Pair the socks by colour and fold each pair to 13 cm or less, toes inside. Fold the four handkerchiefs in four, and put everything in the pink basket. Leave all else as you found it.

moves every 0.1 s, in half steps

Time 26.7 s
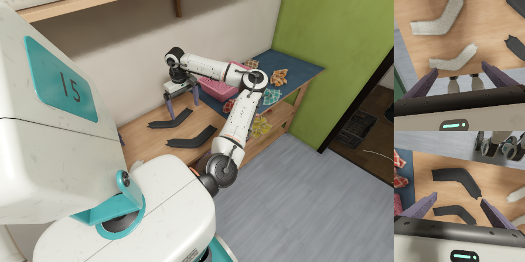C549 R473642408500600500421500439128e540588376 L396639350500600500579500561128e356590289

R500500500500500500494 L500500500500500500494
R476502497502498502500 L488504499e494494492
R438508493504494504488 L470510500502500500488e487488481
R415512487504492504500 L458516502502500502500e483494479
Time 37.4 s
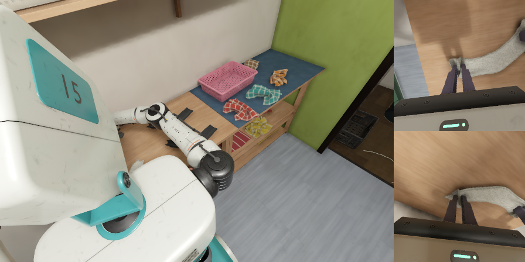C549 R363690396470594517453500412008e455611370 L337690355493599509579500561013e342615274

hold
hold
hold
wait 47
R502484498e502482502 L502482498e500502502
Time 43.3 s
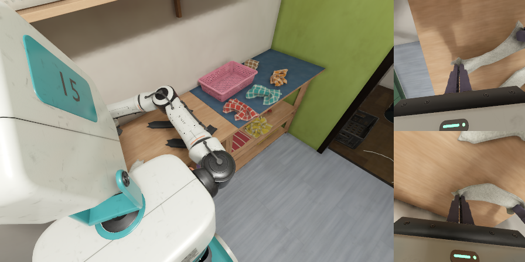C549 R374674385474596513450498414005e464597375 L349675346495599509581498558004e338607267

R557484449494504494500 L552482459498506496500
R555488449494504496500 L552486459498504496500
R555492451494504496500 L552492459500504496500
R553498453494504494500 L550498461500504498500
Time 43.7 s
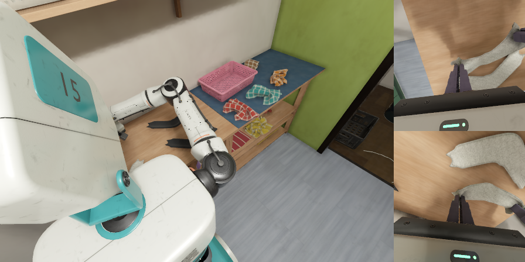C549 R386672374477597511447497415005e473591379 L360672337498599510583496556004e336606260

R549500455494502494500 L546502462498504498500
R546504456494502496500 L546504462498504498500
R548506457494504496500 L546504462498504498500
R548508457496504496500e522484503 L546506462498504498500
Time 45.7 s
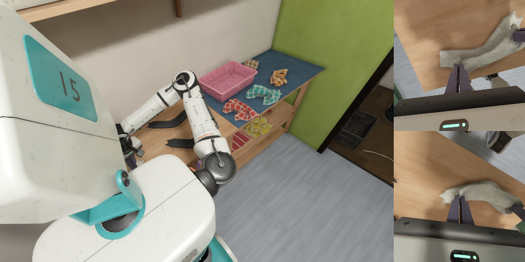C549 R408679355483598506443495418005e484588382 L381679319501600509586495551004e334608254

R504522502 L498524494
R500522504498500496500 L496524500498502500500
R496524504498502494500 L496524504496502502500
R490522505498502492500 L493522510496500502500
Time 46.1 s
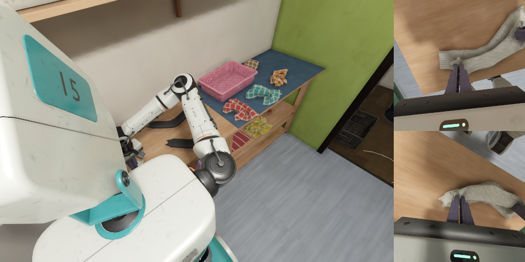C549 R408684356486599505442496419005e482590382 L380685319500600507586496550004e334611254

R483522509498500492500 L489520515496500502500
R475520511498500492500 L485520521496500502500
R473518511498500494500 L485518523
R484510507 L489510515498500500500
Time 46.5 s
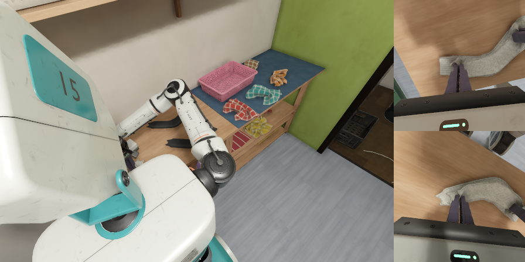C549 R403688358492600504442498419005e475594380 L377689323500600504586498551004e335613258

R494502502500500500500
R500500500
hold
L500500500
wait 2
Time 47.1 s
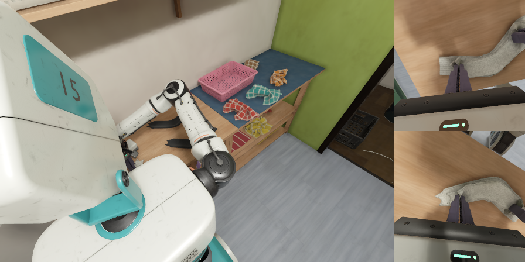C549 R403688358491600504442498419005e474595380 L377689324500600504586498551004e335613259

hold
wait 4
R500504498498500494500 L502504498496500500500
R502506496498500492506 L502506496492500500510
R504504500500500494500 L498504496494500500507
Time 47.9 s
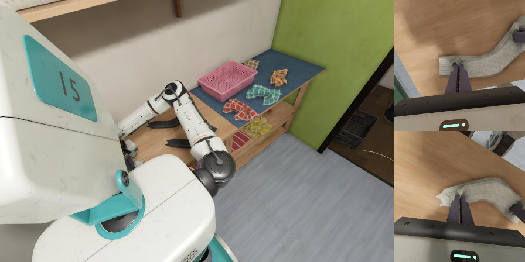C549 R403689358495600503442500419005e473595380 L377689323500600500586500551004e336613260

R506502504500500498517 L496502496498500500518
R506500508 L490500495
R507500510500500500510 L488500493500500500519
R509500513 L486500491
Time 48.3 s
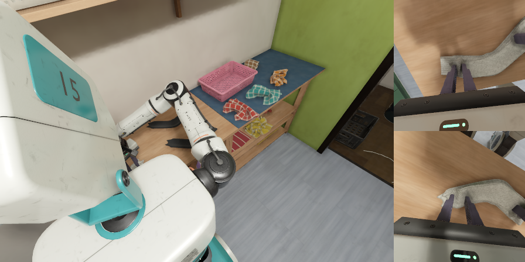C549 R405689359496600503442500419032e474595380 L375689322500600500586500551027e335613259

R507500512500500500511 L486500491500500500528
R505500510 L490500495
R504500506 L494500498
L496500498
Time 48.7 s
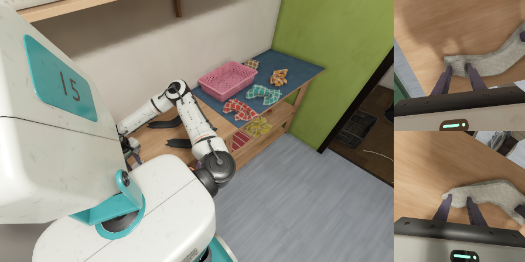C549 R406689361496600503442500419043e476595381 L373689321500600500586500551044e335613257

R502498500 L498498498
R502492502498496498500 L498492500500502500500
R502484504498494496505 L496484500500504500504
R504472506498492496500 L494472500
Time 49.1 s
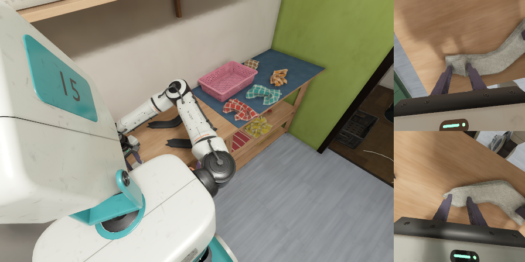C549 R406687362497600502445500417043e476595381 L372687321500600500587500549044e335612256

R508462508498492496508 L492462498500504500506e498476496
R509454515498492496500e508488500 L490452497500504500500e498470492
R507450514498492496500e514476499 L488450497500504500500
R506468508498496498500e508478496 L492468498
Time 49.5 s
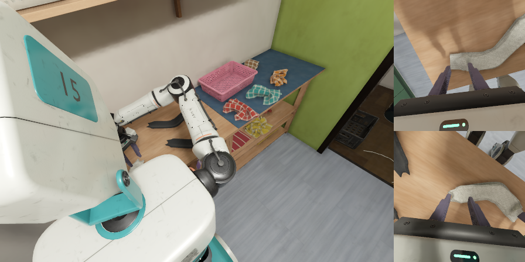C549 R408677365500600500450500414051e479591381 L370677320500600500588500547050e334607254

hold
L500500500
hold
R500500500
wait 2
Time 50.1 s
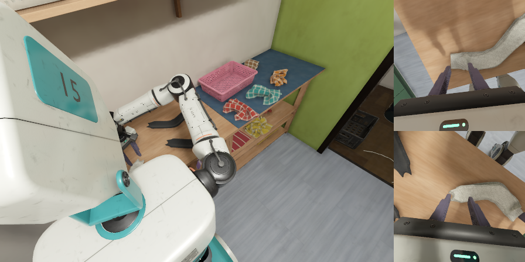C549 R408676365500600500449500414051e479590381 L370676320500600500588500547050e334606254

R525490525500504500500 L517500523500488500497
R551482551500510500497 L534500546500476500495
R561480559500512500500 L543500554500472502500
R559482555500512500500 L541500554500472500495
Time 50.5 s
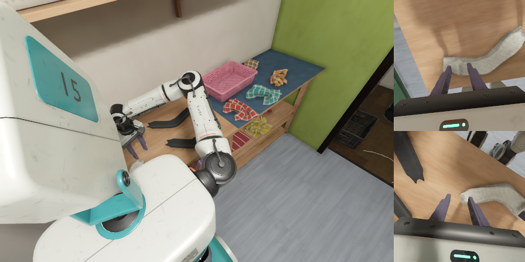C549 R417673373500600500444500417051e490589384 L376677328500600500581501559045e337606264

R555482551500510500500 L539500552500472500500
R553484551500510498500e556490503 L539500550502472500500
R552486547500512498500 L541500550502472500500
R548488543500512500496 L541500550502472500496e533494554
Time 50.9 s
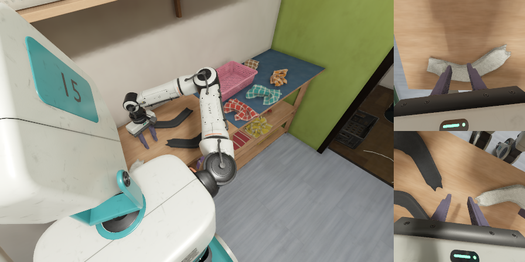C549 R429670384500600500438500422048e503588385 L385677339500600499566501575044e343607277

R550492541500510498500 L543502554502472500500e537492554
R552492541500508498500 L547506557502474500500
R552490541500508500500 L551512559500474500500
R552492539500508500500 L553516561500474500497
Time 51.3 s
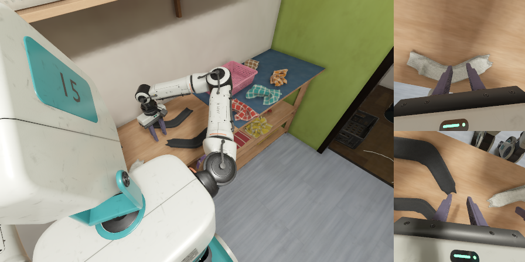C549 R440668393500600500432499426044e514589385 L395678351500600499549501587040e353607290

R546494537500508500500 L549518557502474500500
R540496532502508498497 L543520548502474500500
R531496524502508498500 L532522536502476500500
R519498515500508500500 L521524525502478500500
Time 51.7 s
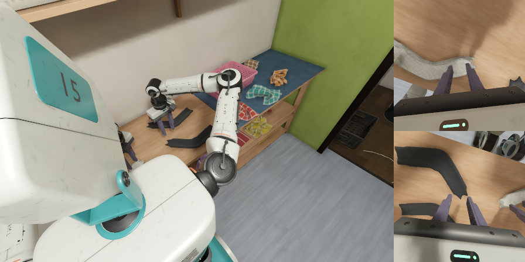C549 R449667400500600500428500431043e522590384 L405682362500600499531501595037e364610300

L509524513502486498500
R502500502 L504526504
L500528500
L500528500500500500500e500506498
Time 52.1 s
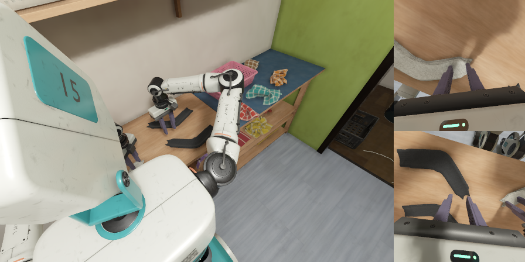C549 R450667401500600500427500432041e523591383 L406688364500600500525500597037e366614301

L500516500
L500506500500500502497
L500502500
hold
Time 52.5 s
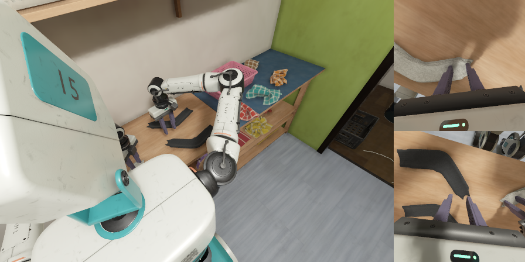C549 R450667401500600500427500432041e523590384 L406690364500600500524500597037e367613301

hold
L500502500500500498496
hold
L500502500500500500503
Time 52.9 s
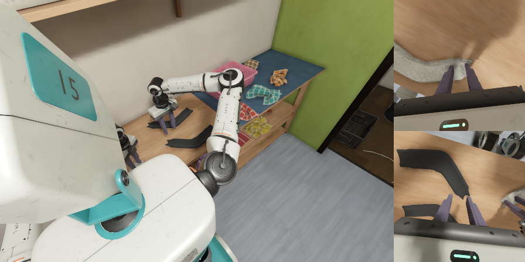C549 R450667401500600500427500432041e523590384 L406690364500600500524500597033e366613301

hold
hold
L498502492500500500493
L497502486500500500490
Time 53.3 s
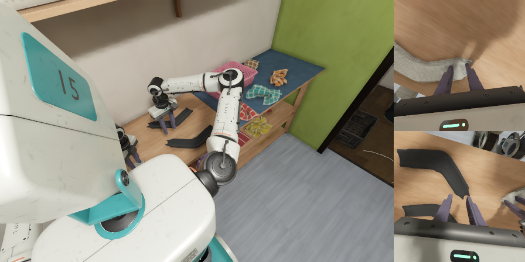C549 R450667401500600500427500432041e523590384 L406690363500600500524500597036e366613301

L495502484500500500490
L495502486500500500490
L496502492500500500490
L498502494
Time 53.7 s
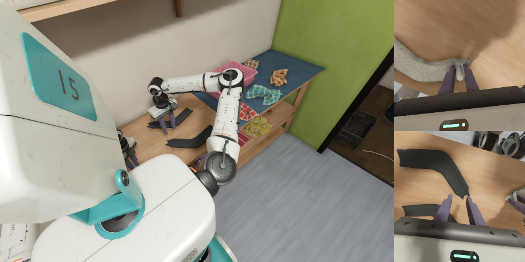C549 R450667401500600500427500432041e523590384 L405690361500600500524500597021e364613299

hold
L498502498500500500497
L498502498500500500493
L500502500500500500494
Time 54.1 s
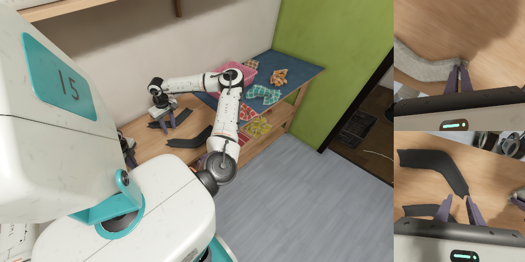C549 R450667401500600500427500432041e523590384 L405690360500600500524500597007e363613299

hold
hold
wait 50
L498488496508502496500
L494474494514502495500
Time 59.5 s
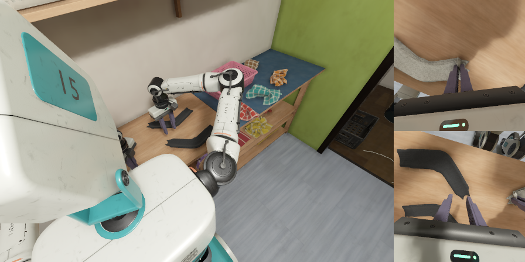C549 R450667401500600500427500432041e523590384 L405689360500600502525498597006e362613297

L491468489516502495500
L493470486518502495500
L491470481522506493500
L487468477529510492500
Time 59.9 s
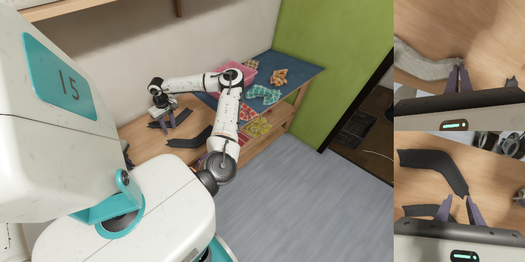C549 R450667401500600500427500432041e523590384 L403682357505598517527482595006e351611288

L488472471531512490500
L488478467529512490500
L488488469525510491500
L490498469521510491500e466512426
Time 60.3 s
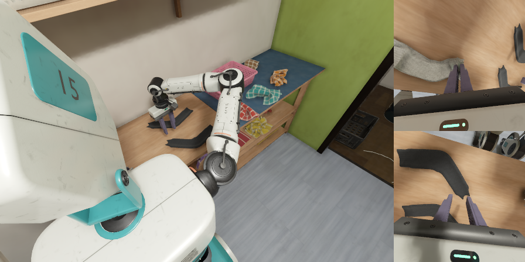C549 R450667401500600500427500432041e523590384 L400677350514592538532460586006e340613270

L490502471521512491500e468514420
L488502471521512489500
L488500471521510489500
L489502473519510491500
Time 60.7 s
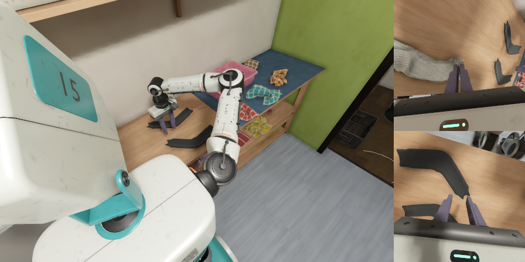C549 R450666401500600500427500432041e523590383 L398678344524583550535444575006e334617252

L491506475516510493500
L489510475517510491500
L489516475515512491500
L489522477513512491500
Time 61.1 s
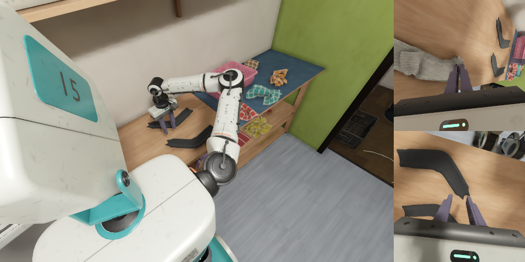C549 R450666401500600500427500432041e523590383 L396680338534574558537433564006e333620236

L491526479513510491500
L491528481514510493500
L493518488
L496506496502502498500
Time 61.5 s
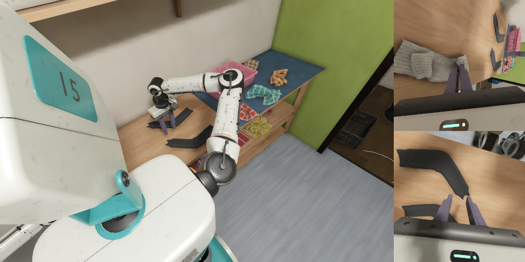C549 R450666401500600500427500432041e523590383 L394685334541567561538426556006e334622227

hold
hold
hold
hold
L502498502500500500504
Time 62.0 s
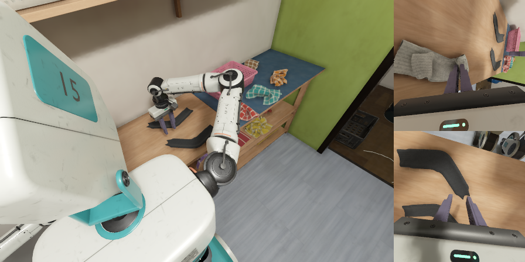C549 R450667401500600500427500432041e523590383 L394685334542567561537426556006e334622227

L504498504500500500514
L504496504
L500494500
L489488489496508504500
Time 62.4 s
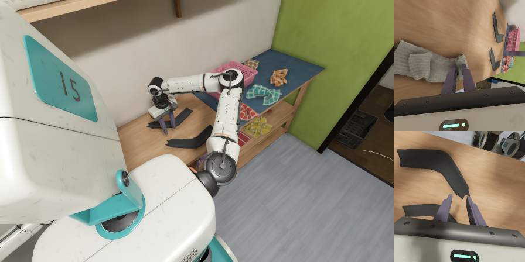C549 R450667401500600500427500432041e523590383 L394684335542567561537426556020e333622228

L475482479492514508500
L466480470489518509500
L462484466489518509500
L466496470487518509500
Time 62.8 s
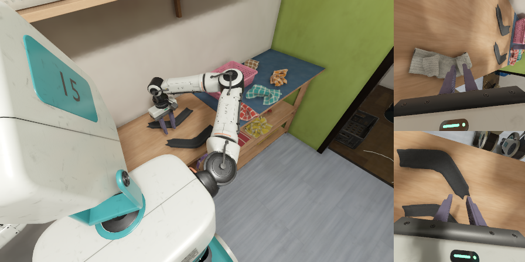C549 R450667401500600500427500432041e523590383 L387680329544574551549432555020e333617224

L469512478487516511500
L473522485487516513500e497492522
L473528487487516513500e496492528
L473526488487514513500
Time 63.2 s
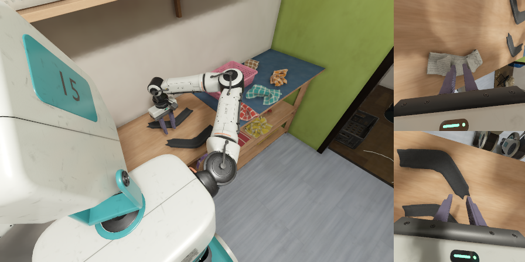C549 R450666401500600500427500432041e523590383 L381684325543582538562443554020e333616228

L473520488487512513500
L475512489491510510500
L477506489496508506500
L475502489
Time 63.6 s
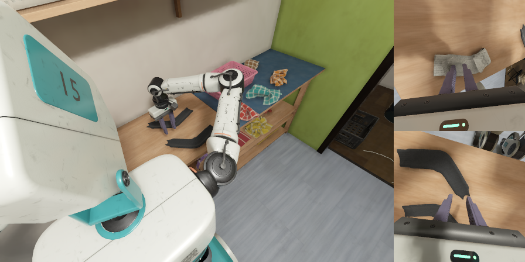C549 R450667401500600500427500432041e523590383 L375687322539587529570451552020e332615230

L475502489498504502500
L475502487498504502500
L471498486498504504503
L465484478496500508500
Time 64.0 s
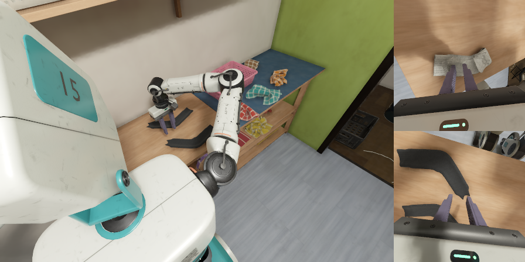C549 R450667401500600500427500432041e523590383 L369687319539588527572453551020e333615228

L457466474493496510505
L452452467491494512500
L448450463491492512509
L446462461491496510500
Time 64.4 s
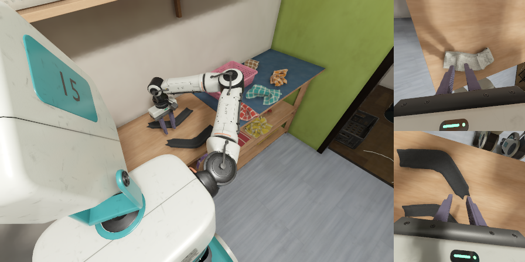C549 R450667401500600500427500432041e523590383 L359678312530592524573462556029e333611222

L444476459491500510503
L440484457491500510500
Re500502500 L438486457493500510504e507488474
L436488454494500508500e507490474
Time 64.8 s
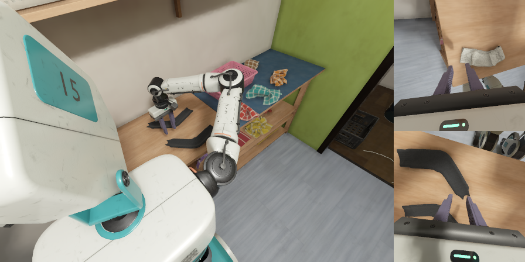C549 R450667401500600500427500432041e523591383 L346673303523595518575470558036e335609216

L434490452492500508504e507496476
L433494450491500510500e507498478
L434498452493500510500e507500478
L460498470496500506500e505500488
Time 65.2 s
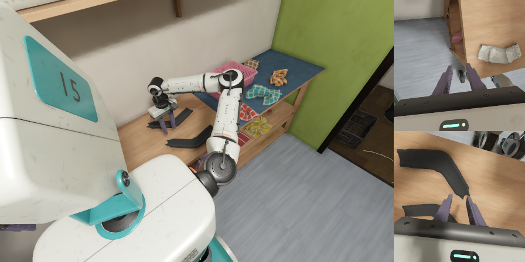C549 R450666401500600500427500432041e523591383 L331671293517598514577478560040e337608210

L487500489e502496496
Le500496500
hold
hold
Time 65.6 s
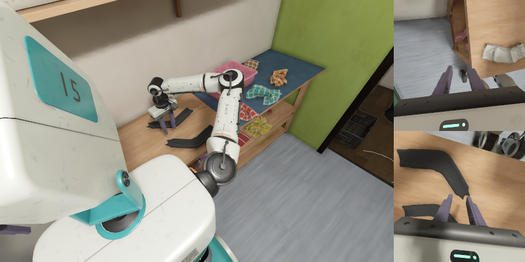C549 R450667401500600500427500432041e523591383 L329671291517598513577479560040e337608210

hold
L532508532500510500500
L563518559500520500500
L571522566500522500500
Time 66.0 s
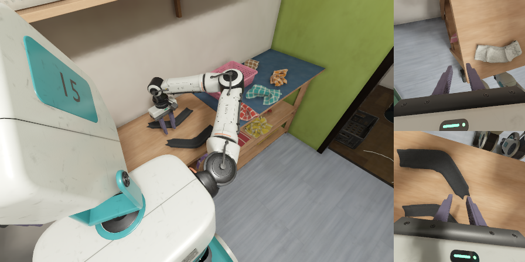C549 R450667401500600500427500432041e523591383 L338674299518598511583479552040e335608216

L565522560500522500497
L555524549500522500500
L550526543502522500500
L546526537502520500500
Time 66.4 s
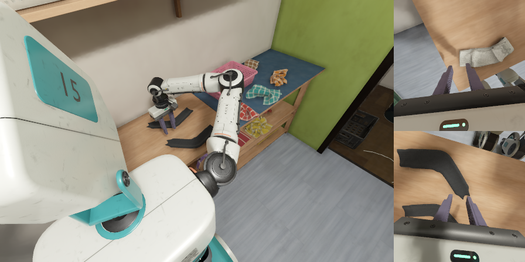C549 R450667401500600500427500432041e523591383 L350679310519598508590479538037e332609229

L542526530500516500500
L533528524500514500500e496502534
L523528517500512500500
L512524509
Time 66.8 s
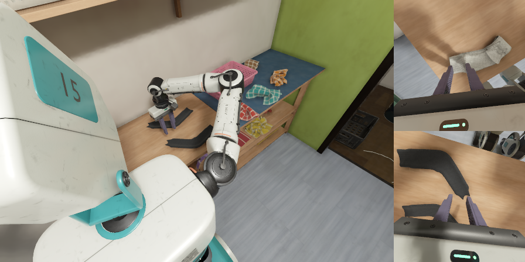C549 R450667401500600500427500432041e523591383 L357685315520598505594480529037e332610237

L504524502
L498522500
L498520500
hold
